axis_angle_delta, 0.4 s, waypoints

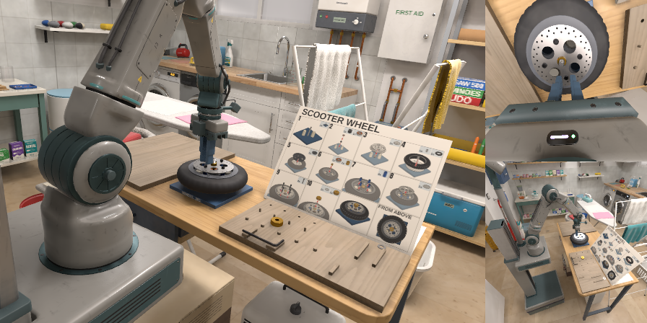R 506 71 111, -1 0 -100, -26 -97 0, 15. Base. Camera -304 -491 482, 82 45 -35, 51 -85 10

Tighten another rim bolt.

position: 0.0 0.0 -0.2; rotation: 0.00 -0.01 1.00 24.0
base: 0.0 0.0 0.1
